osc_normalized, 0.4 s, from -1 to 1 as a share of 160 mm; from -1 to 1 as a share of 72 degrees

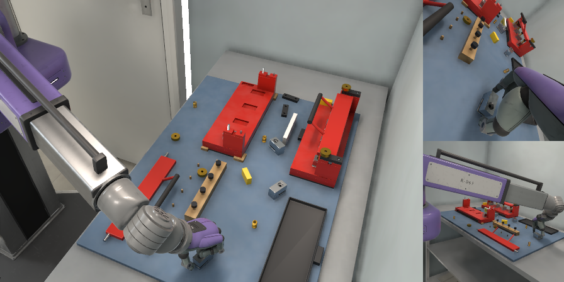R 719 -83 42, 14 -4 -99, 29 96 0, 32, tips 15 12 122, 15 83 123, 6 36 87, -9 31 79, -18 32 71. Base. Camera 941 -473 820, -33 64 -69, 89 46 0

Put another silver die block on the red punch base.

[0.000, 0.000, 0.000, 0.000, 0.001, 0.007, 0.44, 0.000, 0.034, -0.003, 0.001, -0.018, -0.001, 0.000, 0.000, 0.000, 0.000, 0.000, 0.000, 0.000, 0.000, 0.000, 0.000, 0.000, 0.000]
